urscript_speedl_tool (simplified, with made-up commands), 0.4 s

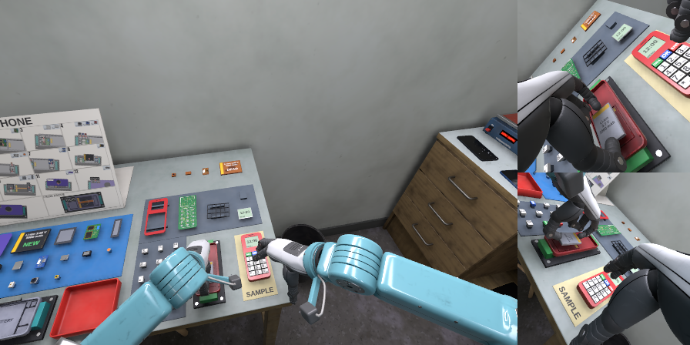R 35 547 229, -17 98 -7, -63 -6 77, 96, tips 15 -12 123, 21 106 124, 4 106 125. L -126 597 256, 1 100 -7, 18 -7 -98, 30, tips 16 -16 108, 16 -78 108, 6 -45 63. Base. Camera 1455, 0 71 71, 100 0 0

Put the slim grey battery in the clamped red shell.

right: speedl(in_tool([0.000, 0.000, 0.000, 0.00, 0.00, 0.00]), a=5)
right: rq_move(0)
right: set_thumb([0.000, 0.000, 0.000])
right: set_index([0.000, 0.000, 0.000])
right: set_middle([0.000, 0.000, 0.000])
left: speedl(in_tool([-0.001, 0.003, 0.002, -0.02, 0.00, -0.02]), a=5)
left: rq_move(216)
left: set_thumb([0.000, 0.000, 0.000])
left: set_index([0.000, 0.000, 0.000])
left: set_middle([0.000, 0.000, 0.000])
set_base([0.000, 0.000, 0.000])
